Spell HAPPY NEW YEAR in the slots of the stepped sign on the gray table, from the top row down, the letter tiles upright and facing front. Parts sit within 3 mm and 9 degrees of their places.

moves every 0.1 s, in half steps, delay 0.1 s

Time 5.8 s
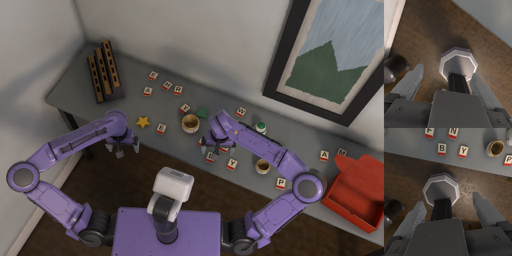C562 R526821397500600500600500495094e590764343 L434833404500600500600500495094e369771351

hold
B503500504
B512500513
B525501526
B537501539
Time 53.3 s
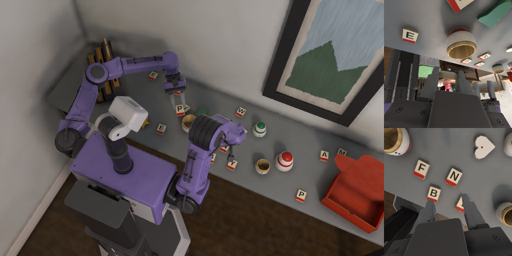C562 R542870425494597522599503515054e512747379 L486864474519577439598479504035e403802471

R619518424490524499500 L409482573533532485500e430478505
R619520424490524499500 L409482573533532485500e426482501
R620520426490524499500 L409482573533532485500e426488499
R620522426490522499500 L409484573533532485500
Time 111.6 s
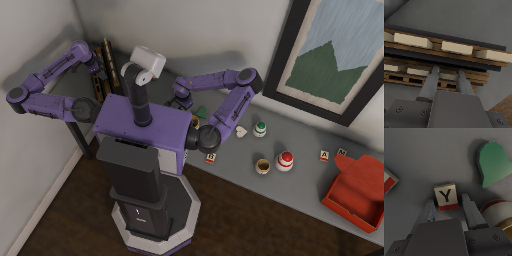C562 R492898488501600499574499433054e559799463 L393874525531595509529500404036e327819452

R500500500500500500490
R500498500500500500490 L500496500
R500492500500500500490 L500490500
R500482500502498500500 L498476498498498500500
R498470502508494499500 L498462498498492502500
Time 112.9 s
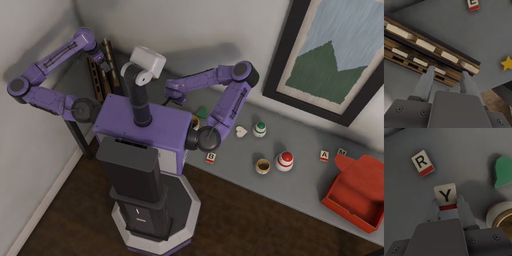C562 R484885493504596529587511452035e552789464 L399854524522597506559492420052e329812461

R457468530539474490500 L573470491483454510500
R455470532539472490500 L575476491483454510500
R455470532539472492500 L577482491483454508500
R455470530539472492500 L579486490483456508500e556452565
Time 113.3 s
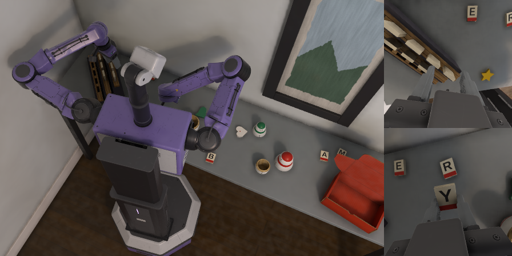C562 R476880499503586551594515469035e543783467 L411849523515599501579489439052e336803473

R455470530539472492500 L580490492483456508500
R455470530539472490500 L579494490483456510500
R455472532537472490500 L579498490483454510500
R455472532537474490500 L579500490483454510500
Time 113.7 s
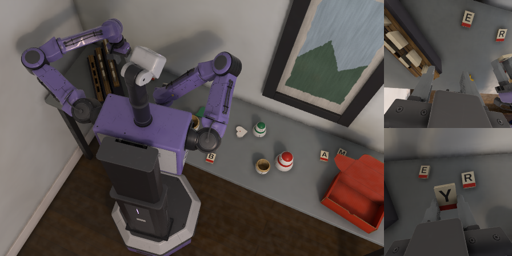C562 R469875504497573569598515488035e533779468 L424847522510599494592488463052e346794484

R455472532539472492500 L579504490483454508500
R453472533539472492500 L579506490485454507500e572470541
R457474530539472492500 L577510491485456507500e574476539
R458476528539472490500 L577514489483456510500e576480537
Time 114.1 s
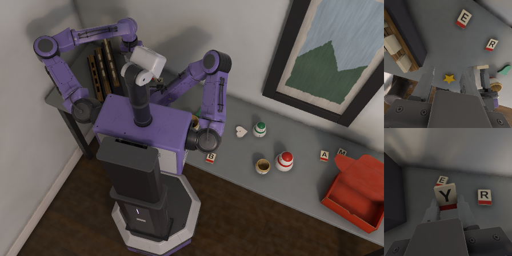C562 R462871509490558581599511504035e523777468 L436847520507599487599491486052e358787492

R468480521535474491500 L571520489483456508500e571484531
R475486516531478493500 L563524488485458507500e563490526
R487490509522486496500 L547526489488464505500e544498518
R492496505 L527524491492476505500
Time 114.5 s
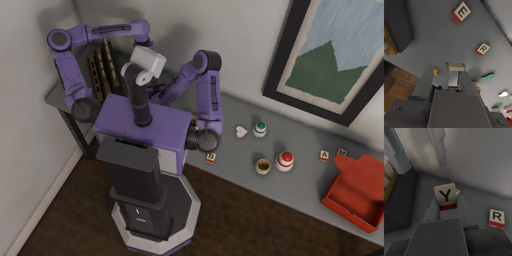C562 R455867513479541589598503522035e514776468 L449850518506598479599497513052e370783497

L512518495
L504510498498496500500
hold
hold
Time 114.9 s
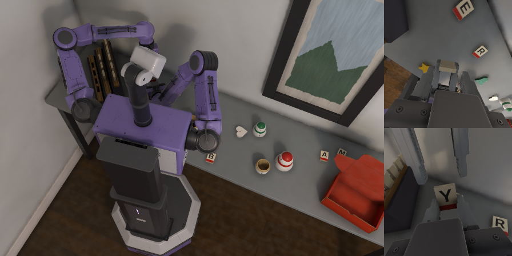C562 R454866514475534591597500526035e512776468 L453854517506597475596500526052e374784499

hold
L500512496
L499526492
L501536490
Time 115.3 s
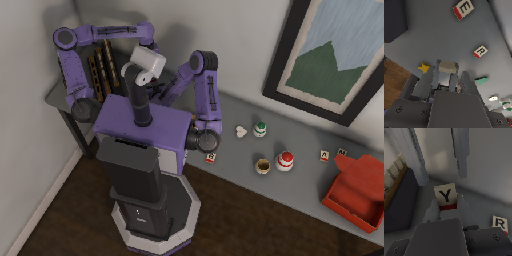C562 R454866514475534591597500526035e512776468 L453855517507597475596500526052e374784499

L501536490
L501530492
L501520494
hold
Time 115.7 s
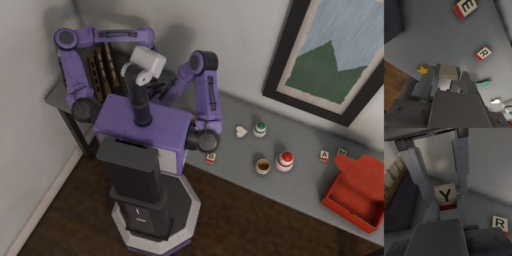C562 R454866514475534591597500526035e512776468 L454860515507597475596500526052e374786500

L502504500500498500500
L500502500
L500500500500500500460
L500500500500500500460
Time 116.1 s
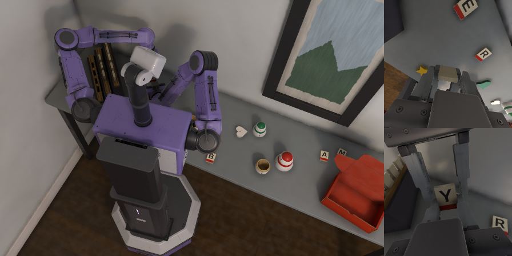C562 R454866514475534591597500526035e512776468 L454861515507597475596500527046e374786500

L500500500500500500465
hold
R500500500500498500515
hold
hold
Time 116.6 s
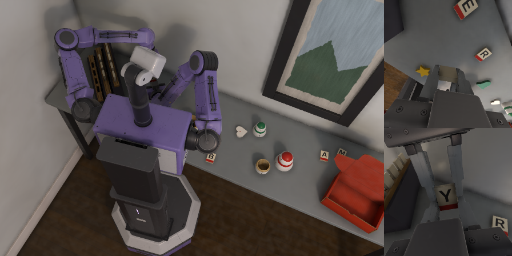C562 R454866514475534591596500526050e512776468 L454861515507597475596500527035e374786500

hold
R500500498500500500504 L500498500
R501498494 L498490502e498502500
R503496488500502500500 L497478506500502500500e496498498
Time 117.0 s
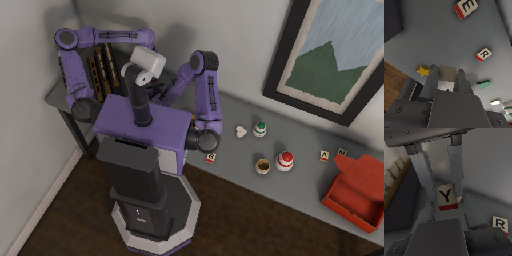C562 R454866514475534590596500527054e512776468 L454861515507597475596500527035e374786500

R508490477498504500500 L489458513502510500500e489492493
R509488469492506501500 L476442522504520498500e483486488
R509494471482512502500 L453434533508532497500e468488481
R506504481472518503500 L430436541510540495500e451494474
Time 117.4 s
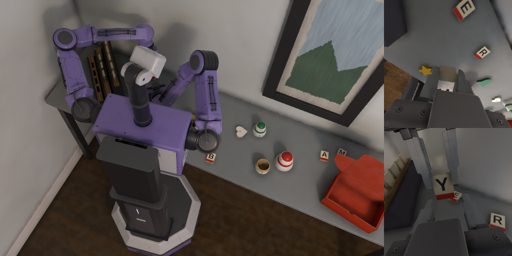C562 R455865511476536590597501525054e512774467 L452856517506597476597499522035e373785499

R501516506464524503500 L410446547510544495500e443504473
R495526531458528504500e542532518 L400456550510546495500e437512472
R490534547456528504500e534542523 L394466550510546497500e437520472
R489536551456528504500e524548524 L392474550510546497500
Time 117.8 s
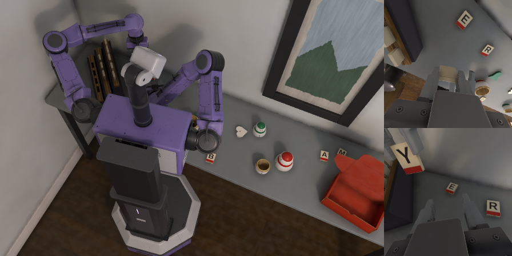C562 R455867511486551585599506513054e518776468 L439846524504598480600495499035e364785495

R489536553458528506500 L390482549510546497500
R487534551458528506500 L390488549510546495500
R487534551458528506500 L388496547510546495500
R487536551458528504500 L388502549510546495500
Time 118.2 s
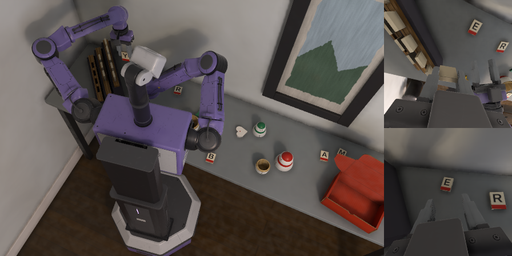C562 R454873520498570571599509494054e521784472 L421842532502599485596493472035e353790489

R489538551458528504500 L390510549512546495500
R489538551458528504500 L390516547512546495500
R489540549458526504500 L392526544512546497500e459546470
R490540547458526506500 L394534544510546497500
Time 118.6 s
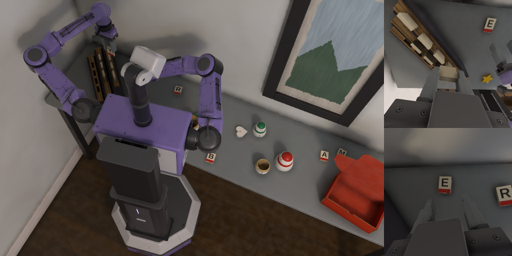C562 R452879529507586551597507475054e518793475 L403843541503599490585492447035e345795484

R492540541460526506500 L400548542510546497500
R495538535464524505500 L403558541510546495500
R496530520474518502500 L413570536512546495500
R499522510486510501500 L423582531512546495500
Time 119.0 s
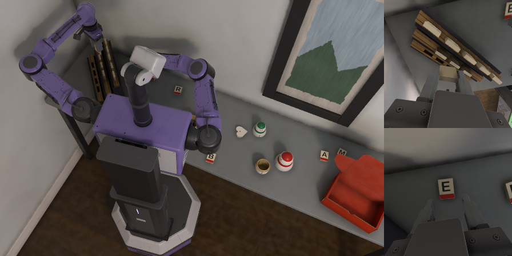C562 R450886536510595528592502460054e510804477 L385850548503600495567494426035e340802479

R500512502 L438596524512546495500
L454604518512546495500
L471602511510542495500
L484594505510536495500
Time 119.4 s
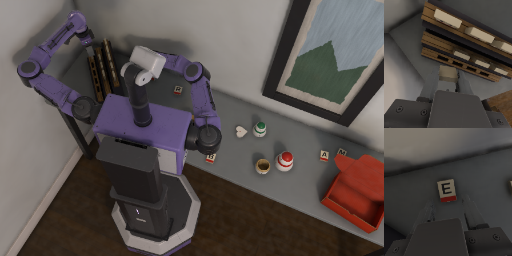C562 R450889537511597522590500456054e507808477 L374865553506600499545497411035e337808476

L494572503508524497500
L500550500
L502526500
L502510500500502500500
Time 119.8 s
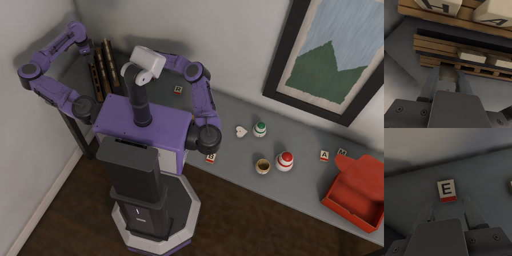C562 R450889537511597522590500456054e507808477 L371879553508600503530500405035e336810475

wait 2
R500500500
hold
R500506502 L500502500
R500518504 L500504502500498500500
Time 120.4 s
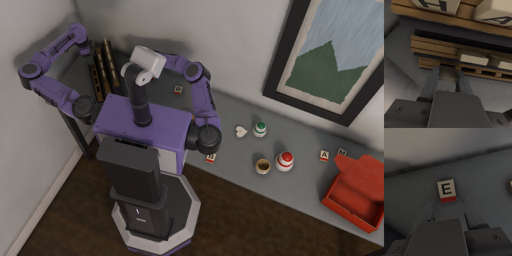C562 R450889537511597522590500456054e507808477 L371880553508600503529500404035e336811475

R500530504 L500510502
R500538504 L500516502
R500534504 L502520500
R502526504 L502522500
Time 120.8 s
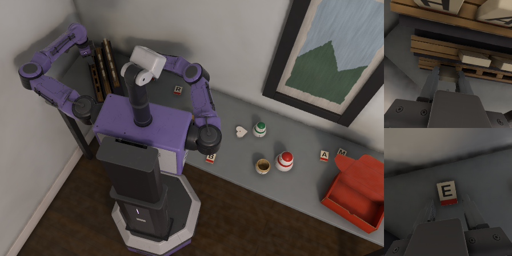C562 R450893538511597522590500456054e506810477 L371882554508600503530500405035e337811476

R502516502 L502520498
L500516500
L500510500
L500506500
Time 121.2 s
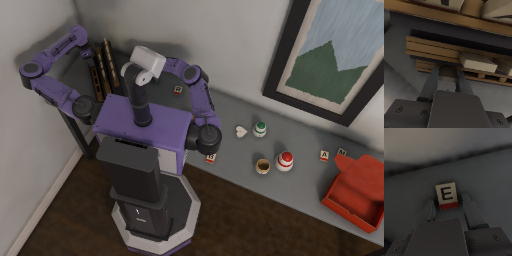C562 R450897538511597522590500456054e505813477 L372885554508600503530500405035e337811476

R500500500498502500500
hold
hold
hold
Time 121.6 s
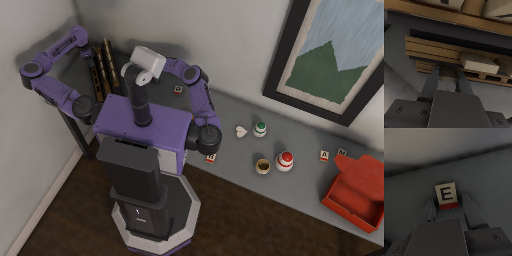C562 R450897538511597521589500455054e505813477 L372886554508600503530500405035e337811476

R500500500500500500460 L500502500500500498510
R500500500500500500460 L500502500500500498507
R500500500500500500465
L500498500500500500500
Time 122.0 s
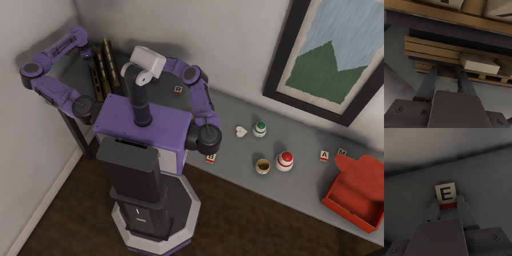C562 R450897538511597521589500455035e505813477 L372886554509600502530500405042e337811476

hold
R500494500 L500488500
R500484500502498500500 L500476500
R502468500508494499500 L502450498498490502500
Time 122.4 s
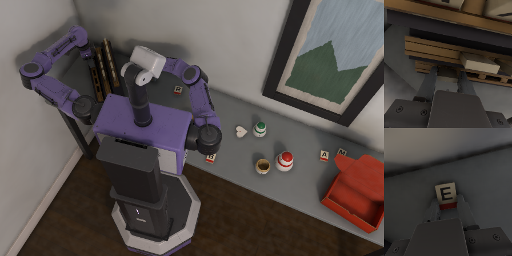C562 R450897538511597521589500455035e505813477 L372886554509600502530500405042e337811476

R504452500516490498500 L504426496494482503500
R512438499526482498500 L513402493492468505500e500486500
R518430494534478497500 L525392488490460505510e505482506
R525428490538474496500 L542390482489454507500e509480511
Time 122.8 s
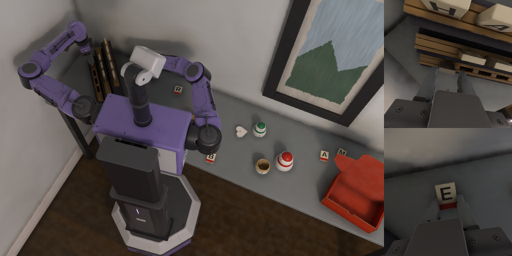C562 R450890538511595529592502460035e509807477 L372875553508600501538498408042e337809476

R528428481540472496500 L560396474489452507500e514474517
R529434469540470496500 L577408467489452507500e520466524
R526438459542470496500 L589422461489452507500e525464528
R521446448542472496500 L599436458487452507500
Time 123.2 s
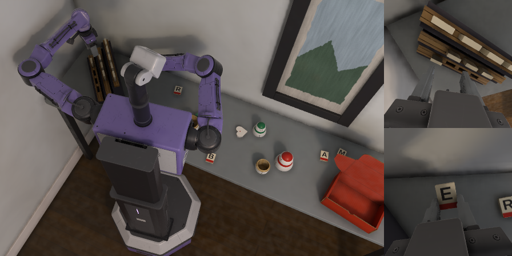C562 R455878536506586551597508476035e519793475 L381858550504600497562495421052e338806478

R516450440540472496500 L604448456486450505500
R512458433540472496500e524446474 L608460454488450505500
R507464429540472496500e512454477 L612470451488450505500
R499470426542472496500e494460480 L614478451489452507500
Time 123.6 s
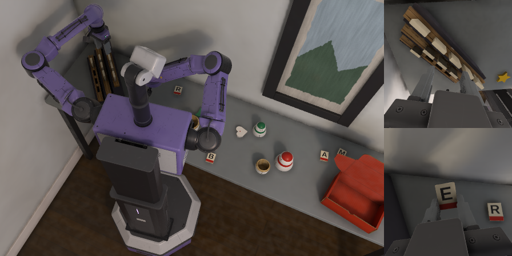C562 R458869527497571571599509495035e526782470 L398848543502600491581493442052e343799483

R493476428542472496500 L614486451488452505500
R484486439542472496500 L616492451488450505500e556464537
R478496456540472496500 L614498451488450505500e558466535
R478502478536476497500 L614504451488450505500e564470536
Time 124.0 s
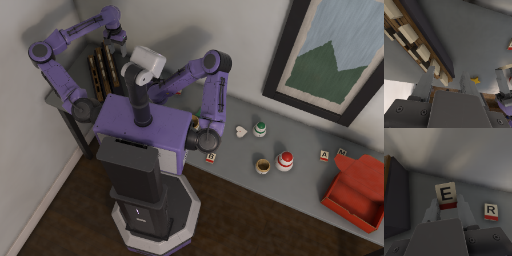C562 R458865515486552584599506513035e523776468 L417845534502599485594493468052e352792489

R484506498530480497500 L614510451488452505500e566470534
L616516451488452505500e567474532
L614522451488452505500e571478531
R500500502502498500500 L604528454488452505500e565484526
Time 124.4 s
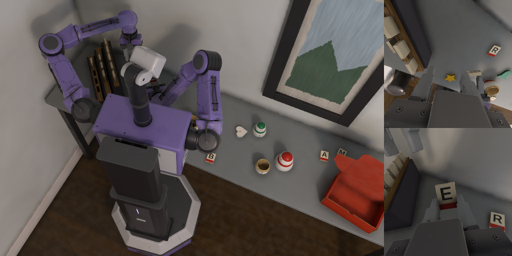C562 R455865512477538590597501525035e514776468 L433846527503598480600496492052e363786495

L589532459490454503500e558490523
L561530470492464503500e538498515
L534528481496478500500
L515518491
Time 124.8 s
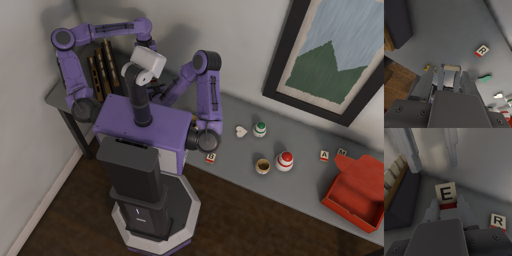C562 R455866513475536590596500527035e514776468 L451851519506596474598500522052e373784499

L504510496500496498500
hold
hold
hold
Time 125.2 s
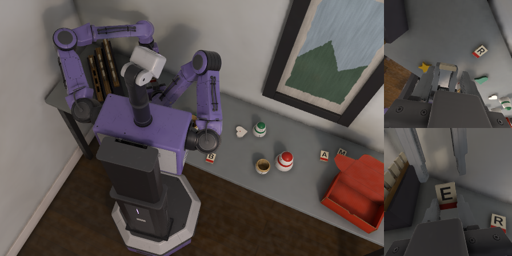C562 R454866513475536590596500527035e514776468 L453853518507596474596500526052e374785499

L502512498
L503526494498500502500
L503536490
L503536490
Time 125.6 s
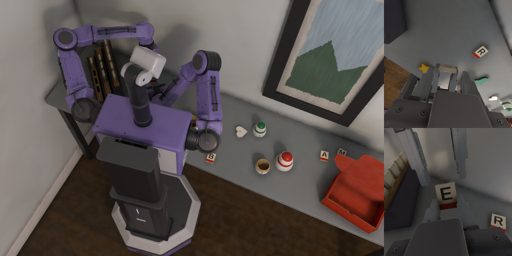C562 R454866513475536590596500527035e514776468 L453856517507596474596500527052e374785499

L501528492
L500520496
L500510498
hold
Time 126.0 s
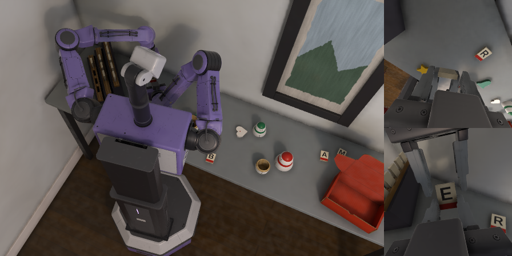C562 R454866513475536590596500527035e515776468 L454861516506596473596501527052e375787500

hold
L500500500502500500460
L500500500500500500460
L500500500500500500463
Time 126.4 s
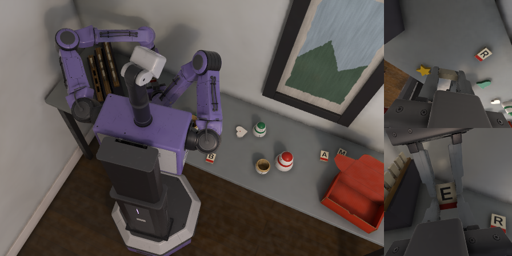C562 R455866513475536590596500526035e515776468 L454861516506596473596501527035e375787500

hold
R500500500500500500515
hold
hold
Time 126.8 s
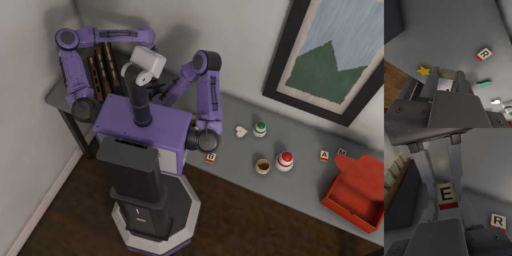C562 R454866513475536590596500526050e515776468 L454861516506596473596501527035e375787500

hold
R500498498 L500498500
R503490490 L500490502
R508478483 L496480504502502500500
R523460488 L485464511504510498500e485496493
R538446500 L469454517508518495500
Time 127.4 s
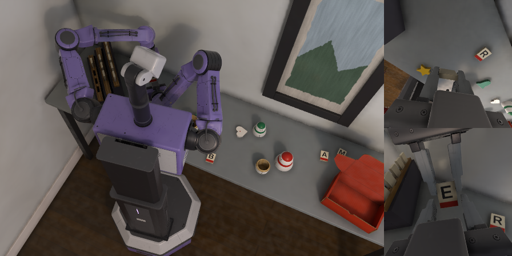C562 R455864512475536590596500527050e515775467 L454860516506596473596501526035e375786500

R540448514 L446450523512530495500
R534462519 L424454527515538493500
R520480516 L409460531517544492500e422512463
L401466532517546490500e418524460
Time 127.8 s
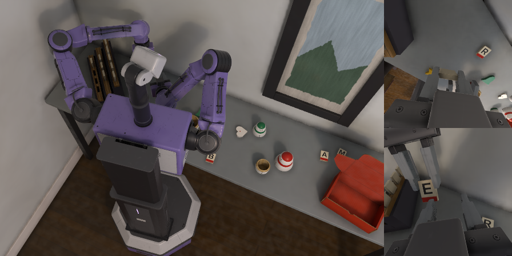C562 R461856513475536590596500526050e524769463 L446852520506597478599496512035e367785497

L399474532517546492500e418532458
L396478530517546492500
L396484530517544492500
L396488530517546492500
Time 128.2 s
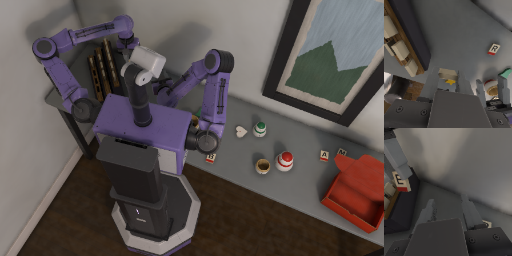C562 R462855514475536590596500527050e525768462 L432847524507599486599491489035e353790490

L396494530517546490500
L394498530517546490500
L396504530517544490500
L396510530517544492500
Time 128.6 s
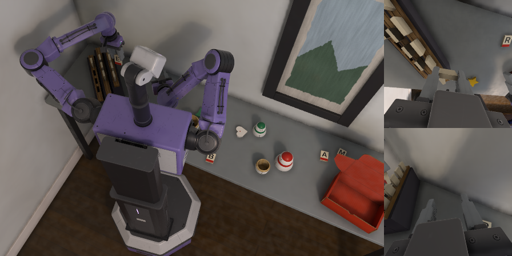C562 R462855514475536590596500526050e525768462 L412845530511599495590488459035e342797480

L398520530517544492500
L400530528517546492500
L404542527519546492500
L410552525519546490500
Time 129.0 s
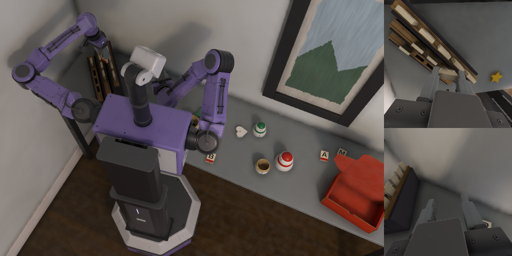C562 R462855514475536590596500526050e525768462 L395848535516599501576488436035e334805470

L420566524519544490500
L431578519517544490500
L447590515517546492500
L461596512519546492500
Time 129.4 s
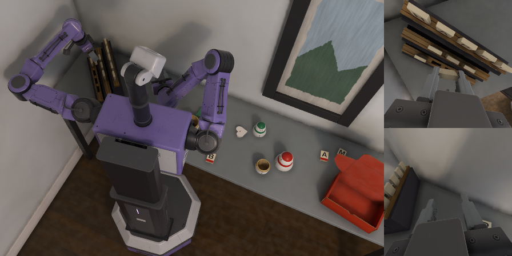C562 R462855514475536590596500526050e525768462 L381858539523597506556492418035e330812461

L474594506517542492500
L486586503515534493500
L494566501510522495500
L498544500
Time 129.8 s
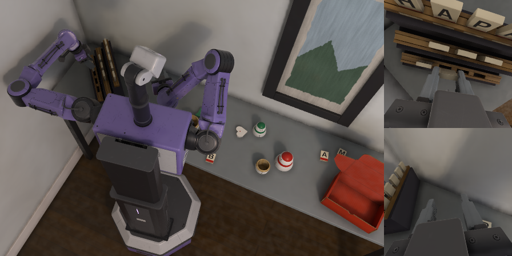C562 R462855514475536590596500526050e525768462 L376874540529595509534498406035e328815458

L500522500
hold
L502502500
hold
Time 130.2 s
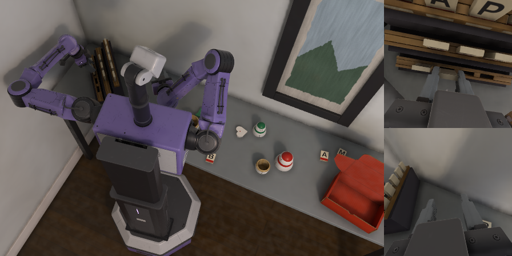C562 R462855514475536590596500526050e525768462 L375880541531595510530500405035e328816458

hold
L502502502
L502506502
L502512502
L500518502
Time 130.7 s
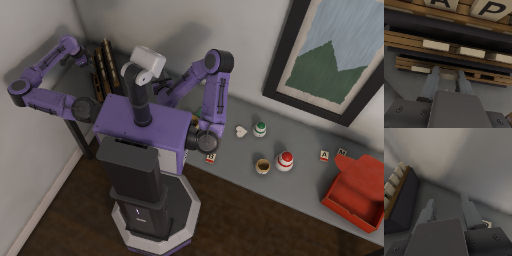C562 R462855514475536590596500526050e525768462 L376880541531595510530500405035e328816458

L500520500
L500522500
L500520500
L500516500
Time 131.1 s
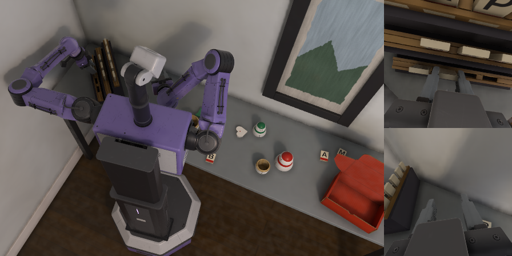C562 R462855514475536590596500526050e525768462 L376884541531595510530500405035e329815459

L500508500
hold
hold
hold
L500502500500500500510
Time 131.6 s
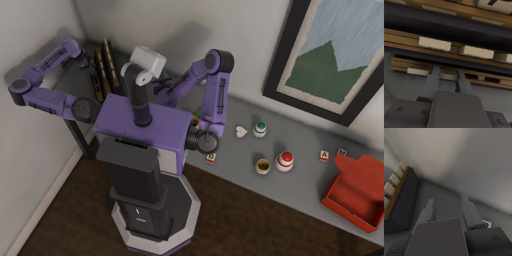C562 R462855514475536590596500526050e525768462 L376885541531595510530500405035e329815459

L500502500500500500507
hold
hold
L500492500
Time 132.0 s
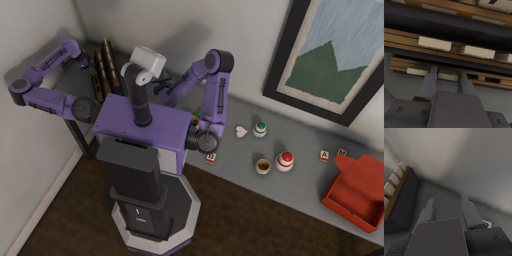C562 R462855514475536590596500526050e525768462 L376885541531595510530500405042e329815459

L498482498
L500462496500496500500
L505440493500490500500
L523418488498482500500
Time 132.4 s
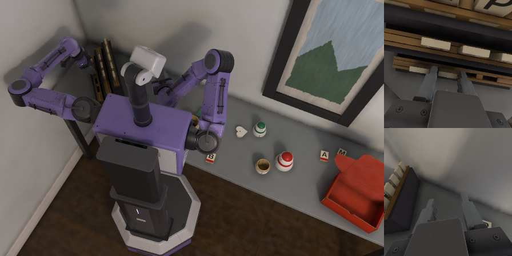C562 R462855514475536590596500526050e525768462 L375883541531595510530500405042e329816458

L547404484498474502500
L566400478498470502500
L578400476498468502500
L584402476498468502500
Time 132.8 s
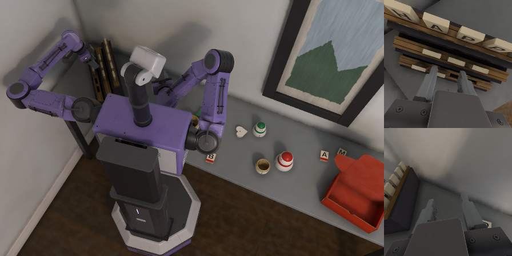C562 R462855514475536590596500526050e525768462 L383866538528595514544500410042e328816456

L586402476498466500500
L584410476498466500500
L578418478498466500500
L567434482496468500500
